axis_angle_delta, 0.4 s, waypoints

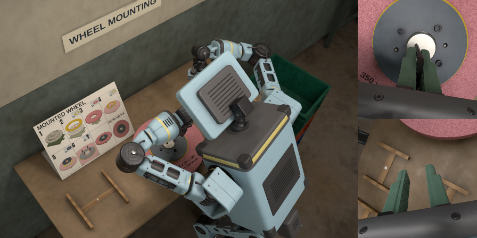R 423 -183 203, -36 41 -84, 88 46 -16, 24. L 392 88 171, 28 9 -96, 28 -96 -1, 6. Base. Camera -182 931 1733, 31 -49 -81, -79 -61 6

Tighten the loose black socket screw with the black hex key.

right position: 0.0 0.0 0.0
left position: 0.5 -0.1 0.0; rotation: 0.03 -0.06 1.00 17.4; gripper: 0.0
base: 0.0 0.0 0.0
